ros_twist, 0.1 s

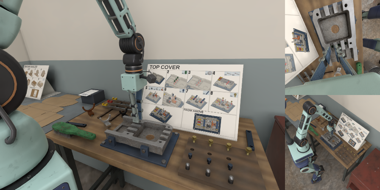R 418 69 78, -1 0 -100, -96 -27 1, 18. Base. Camera 53 -311 360, 68 64 -34, 67 -74 -6

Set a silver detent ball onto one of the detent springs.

twist: {linear: {x: -0.035, y: -0.166, z: 0.044}, angular: {x: 0.00, y: 0.00, z: 0.00}}
gripper: {position: 0.022}
cmd_vel: {linear: {x: 0.000, y: 0.000}, angular: {z: 0.00}}
